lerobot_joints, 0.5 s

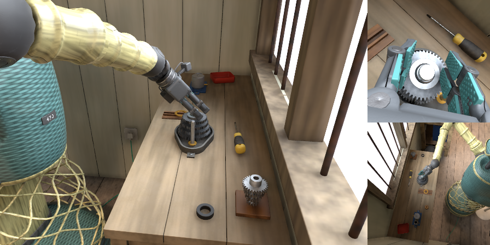R joints 122 19 68 122 67 48 77, 637 187 107, 50 43 -75, 65 -76 0, 49. Torso joints 462. Camera 856 -630 521, -27 83 -49, 95 31 0
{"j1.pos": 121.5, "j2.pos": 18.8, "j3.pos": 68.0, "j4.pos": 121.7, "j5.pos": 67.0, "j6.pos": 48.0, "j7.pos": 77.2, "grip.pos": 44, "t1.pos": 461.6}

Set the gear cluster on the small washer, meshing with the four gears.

{"j1.pos": 121.6, "j2.pos": 18.7, "j3.pos": 67.9, "j4.pos": 121.7, "j5.pos": 67.2, "j6.pos": 48.1, "j7.pos": 77.2, "grip.pos": 53, "t1.pos": 461.6}
